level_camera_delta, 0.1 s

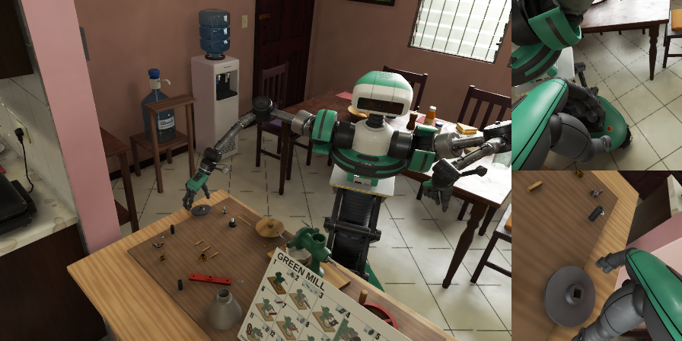R -220 980 1318, 0 100 2, -69 1 -72, 96, tips 15 -11 123, 24 106 124, 7 105 125, -10 40 66, -21 39 60. L 670 730 1010, 29 96 -6, -13 -3 -99, 26, tips 15 -26 125, 24 -67 125, 6 -67 125, -10 -40 66, -21 -39 59. Base. Camera 1026, 2 52 85, 100 -4 0

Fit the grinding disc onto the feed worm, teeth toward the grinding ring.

R502499502500500500500t500500500i500500500m500500500r500500500l500500501 L500500500500500500499t500500500i500500500m500500500r500500500l500500500 B500500500
